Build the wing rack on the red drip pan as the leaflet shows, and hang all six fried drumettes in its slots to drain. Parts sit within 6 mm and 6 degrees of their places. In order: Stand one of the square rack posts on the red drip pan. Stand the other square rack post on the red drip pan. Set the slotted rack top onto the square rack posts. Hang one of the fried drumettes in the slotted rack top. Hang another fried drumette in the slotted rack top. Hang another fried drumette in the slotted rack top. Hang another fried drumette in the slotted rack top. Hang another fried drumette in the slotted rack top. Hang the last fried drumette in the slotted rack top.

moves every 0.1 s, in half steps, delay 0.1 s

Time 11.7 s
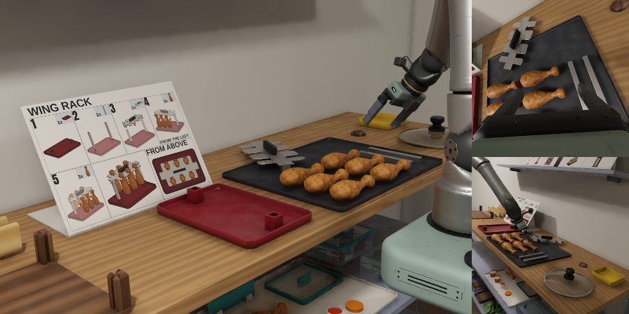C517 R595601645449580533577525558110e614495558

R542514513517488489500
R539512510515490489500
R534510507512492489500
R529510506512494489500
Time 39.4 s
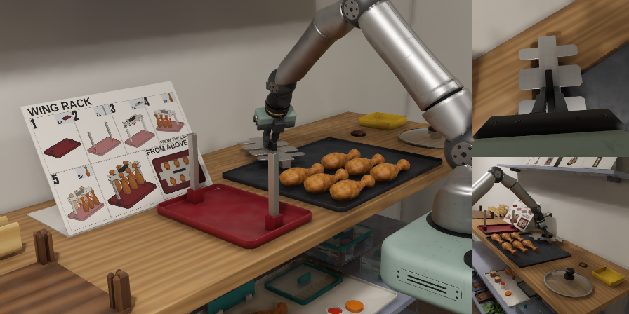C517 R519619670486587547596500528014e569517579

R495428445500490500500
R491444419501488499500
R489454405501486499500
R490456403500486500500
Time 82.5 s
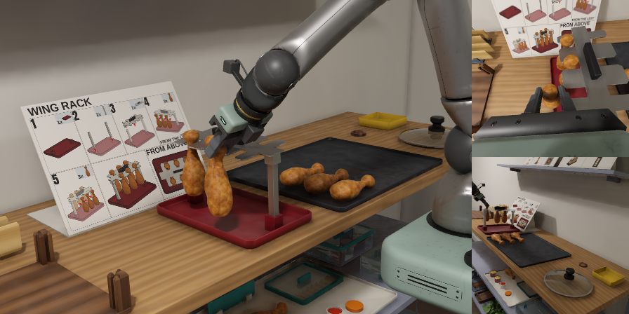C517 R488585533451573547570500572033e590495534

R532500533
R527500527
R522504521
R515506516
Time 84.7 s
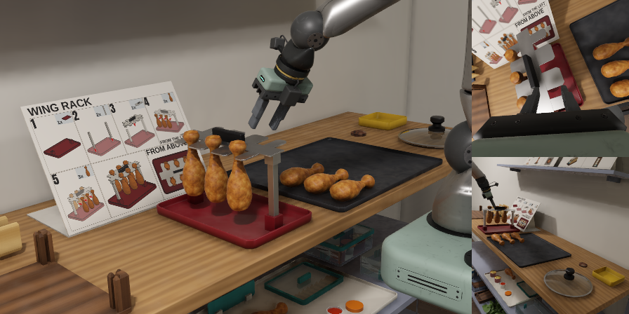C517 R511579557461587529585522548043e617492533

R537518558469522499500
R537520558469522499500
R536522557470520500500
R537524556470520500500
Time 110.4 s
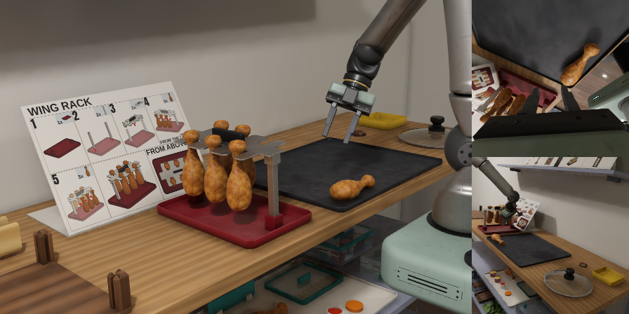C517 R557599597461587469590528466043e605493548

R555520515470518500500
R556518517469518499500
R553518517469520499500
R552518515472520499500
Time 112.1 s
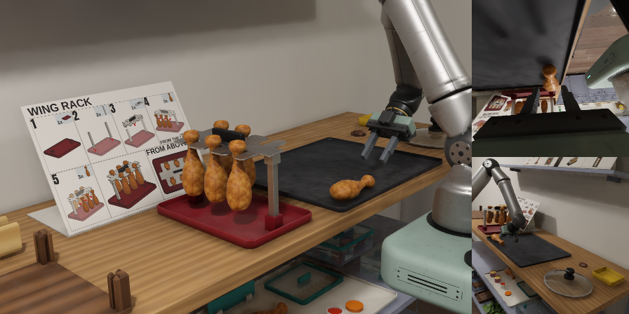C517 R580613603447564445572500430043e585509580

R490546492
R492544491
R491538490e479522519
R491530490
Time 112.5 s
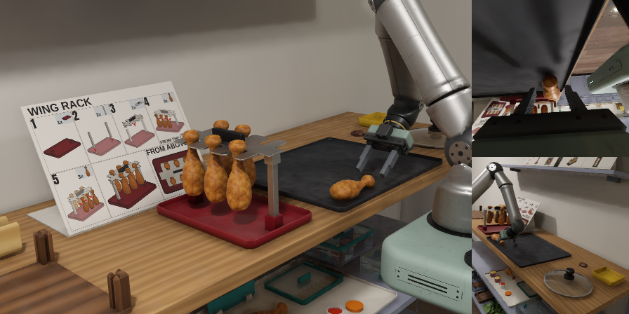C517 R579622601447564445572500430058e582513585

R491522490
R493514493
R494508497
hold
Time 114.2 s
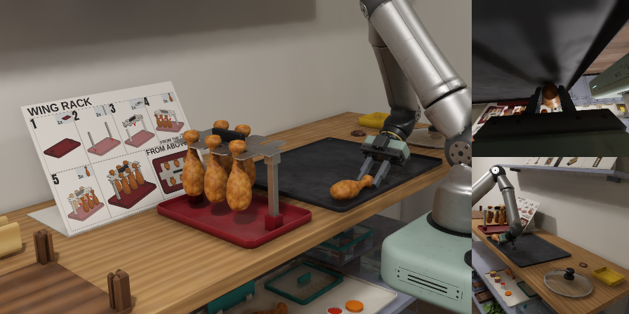C517 R576628599447564445572500430033e579516587

R489466488516490499500
R485452481520486501500
R481446482524484503500
R478448482525480501500
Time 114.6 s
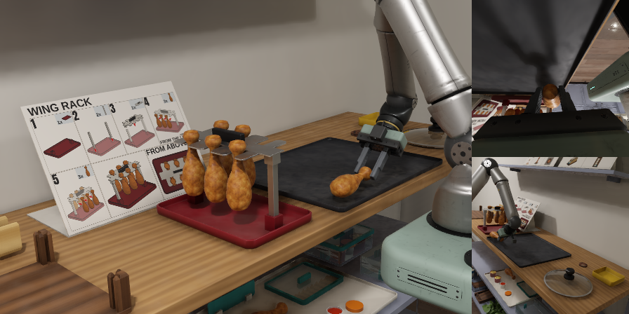C517 R573618596452573451578511439033e585504571

R475456482525480501500
R474466486528480501500
R474470486530480503500
R471474486528480501500
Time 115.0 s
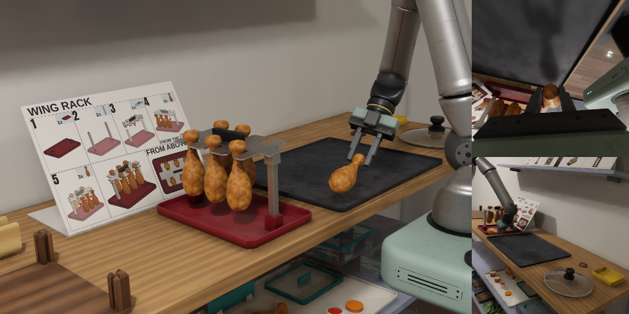C517 R568611593458581460586522454033e594497557

R471476486528480501500
R471476489528480501500
R471476489528480501500
R469476487530480500500
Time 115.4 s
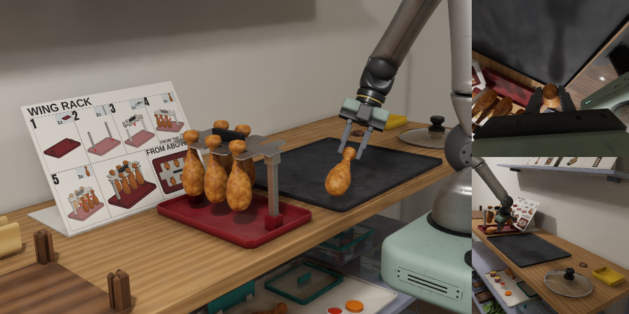C517 R561605589463590475592531477033e612492543

R471474486530480500500
R472474487528480501500
R471474489528480501500
R469474487528480501500
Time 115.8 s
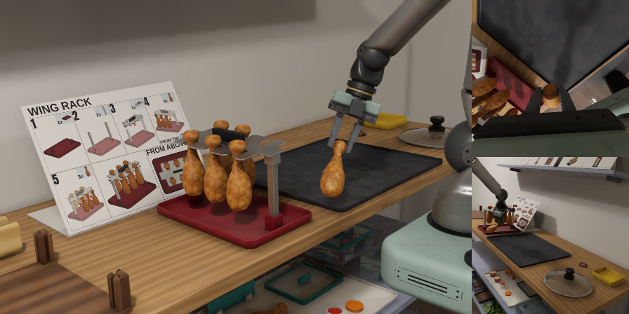C517 R555601587466593490594534496033e622492538

R469474487528480501500
R469474487530480500500
R469474487530480500500
R469472487528480501500
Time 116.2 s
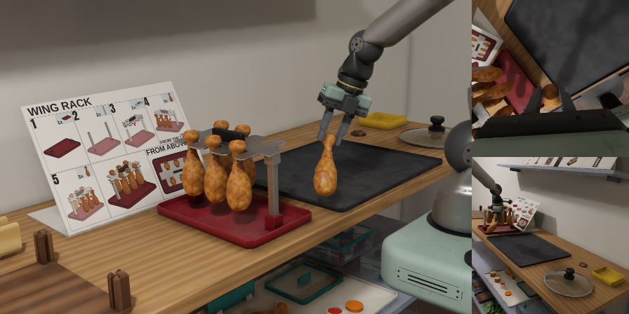C517 R548594584466594509592532522033e631493533

R469472487528480501500
R469474487530480500500
R468474486530480500500
R468472486531480501500
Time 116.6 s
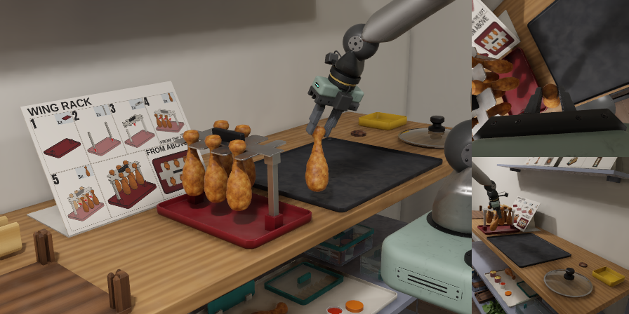C517 R541588581463589525587525543033e633494529

R469472487530480500500
R468472486528480501500
R467474484528480501500
R468480480527482500500e494502487
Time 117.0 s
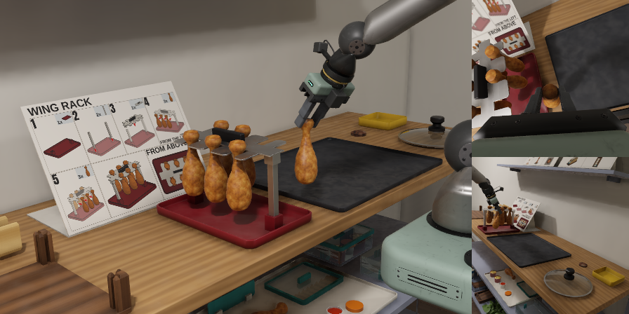C517 R534583578458583537580515558033e634494526

R464490476523484501500e486500491
R462500470518488499500e478498490
R463506466516490499500
R469506472511492501500
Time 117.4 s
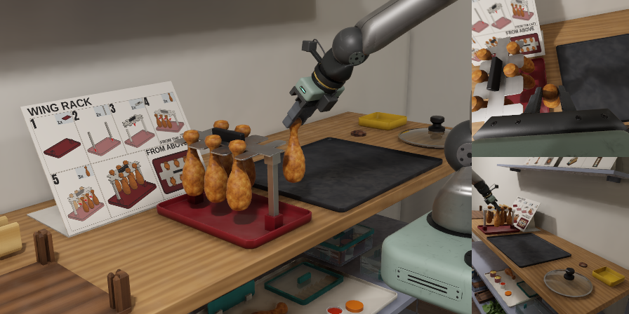C517 R525582571453575546572503569033e629494522

R480504481507494502500
R491502490504496502500
R497500497501498499500
hold
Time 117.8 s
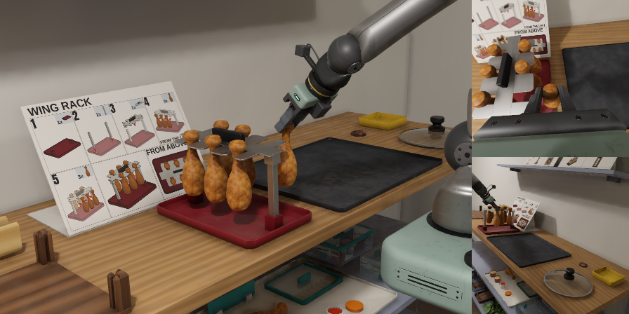C517 R523583569451573548570500571033e627493522

hold
hold
R489500488
R477500475503500500500
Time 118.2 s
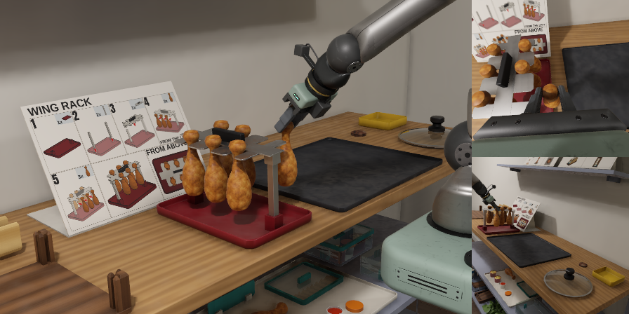C517 R522582568452574547570500571033e627493522

R469500469
R468500467500500500500
R470502470
R474502472
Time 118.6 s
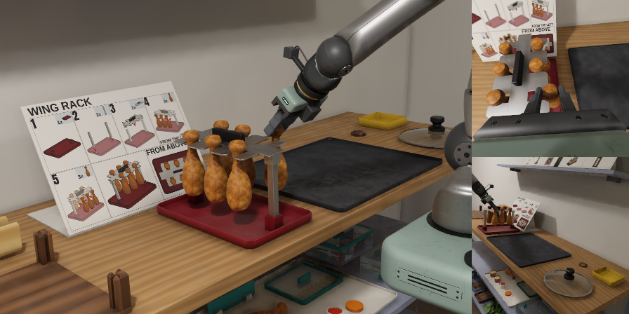C517 R516583561452573548570499571033e622493524

R481502479
R486506488
R492504494
hold
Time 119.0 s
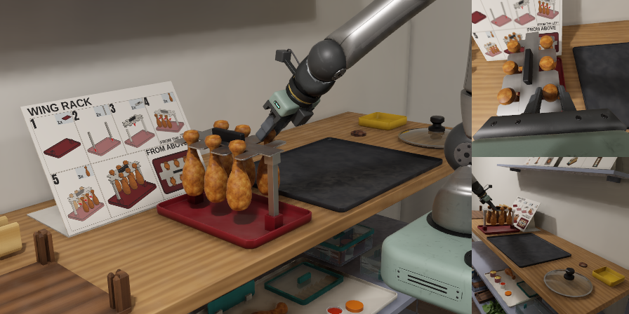C517 R512584557452573548570499571033e617492527

hold
hold
R501500501500500500510
hold
R504500502
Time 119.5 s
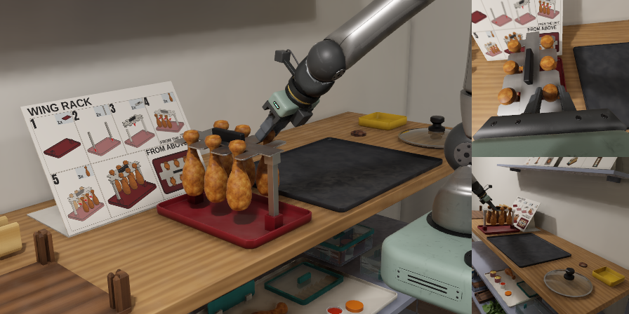C517 R512584557452573548570500571035e617492527

R504498502
R509476495499500499500
R513454491
R524440505496500496500
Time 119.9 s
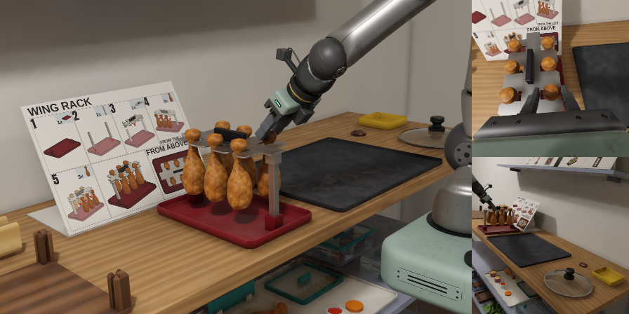C517 R513582557452574548570499571043e619492525

R533440527492500491500
R540450553488500490500
R543464571486500488500
R539472573489500488500
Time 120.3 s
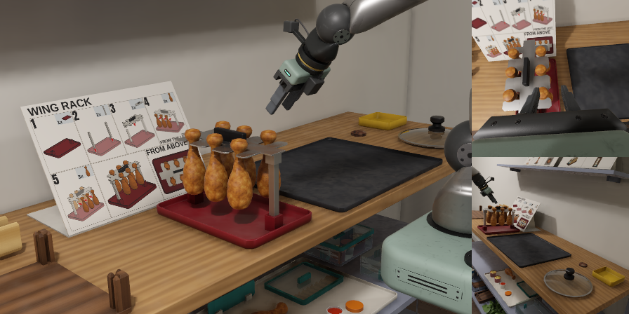C517 R521568565457580542570500571043e631494524

R535476562491500490500
R529480552492500491500
R521484541493500493500
R512492522
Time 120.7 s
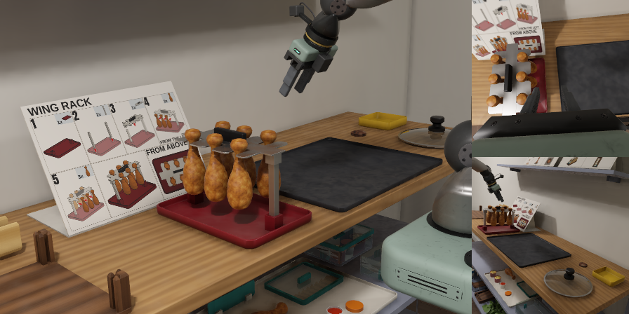C517 R527564577462585536570500572043e633494525

hold
hold
R500500500
hold
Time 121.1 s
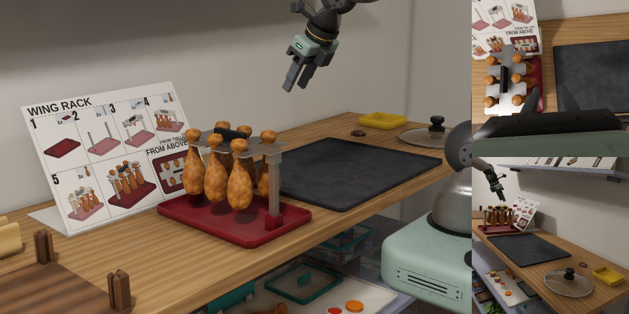C517 R529562580464586535570500572043e632494526

hold
hold
hold
hold
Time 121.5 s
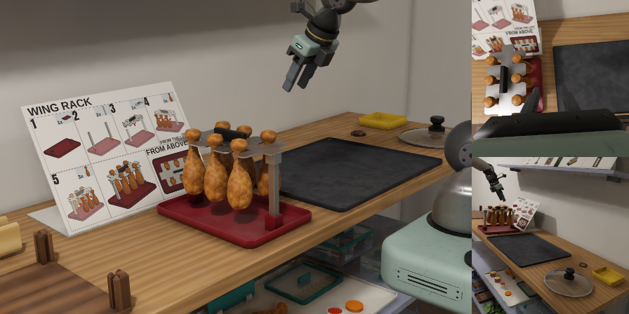C517 R529562580464586535570500571043e632494526

hold
hold
hold
hold
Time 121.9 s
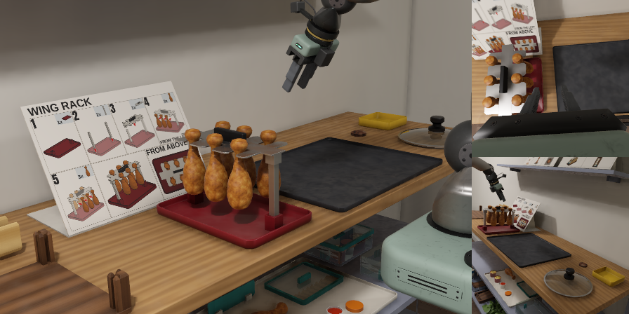C517 R529562580464586535570500571043e632494526

done
